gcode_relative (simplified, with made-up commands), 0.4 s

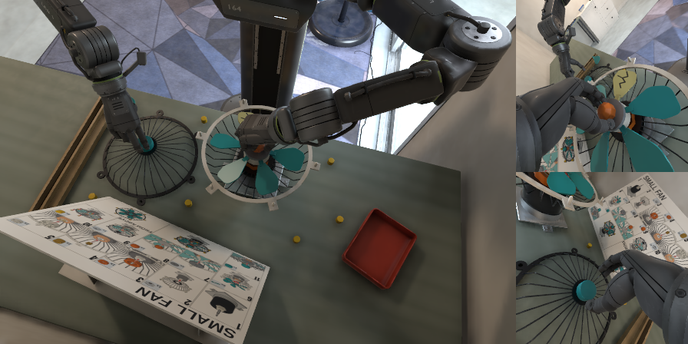R 480 -192 101, 0 0 -100, 81 58 0, 55, tips 12 5 104, 20 73 106, 5 73 105, -8 34 56, -18 33 50. L 465 84 161, 0 1 -100, 19 98 1, 27, tips 13 -20 105, 20 -61 106, 5 -60 105, -8 -34 55, -18 -33 50. Base. Camera 793 144 732, -42 -7 -90, -25 97 4

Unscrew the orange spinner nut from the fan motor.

T1 G91 G1 X-0.3 Y-0.2 Z0.2
T2 G91 G1 X-0.1 Y-0.4 Z0.2 A-0.1 B-0.2 C31.2 S9.9
T2 M100 (thumb) 1.3 -7.1 -2.5
T2 M100 (index) 0.1 3.9 -1.8
T2 M100 (middle) -0.1 2.5 -1.5
T2 M100 (ring) 0.1 -0.3 0.0
